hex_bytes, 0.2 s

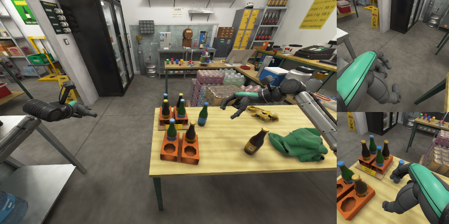R 287 326 426, -49 87 -9, -19 0 98, 59, tips 15 10 124, 24 84 125, 6 83 125, -10 41 66, -21 40 59. L -370 344 444, 41 76 50, 77 0 -64, 25, tips 17 -19 106, 17 -75 107, 6 -44 74, -10 -40 66, -21 -39 59. Base. Camera 593, 0 61 79, 100 0 0

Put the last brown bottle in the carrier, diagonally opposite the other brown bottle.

6246FF6D871670B9FB63E8008008008008008008008008008008008007FC7F380A800800800800800800BC1800800800800800800800800800800800800800800800800800800
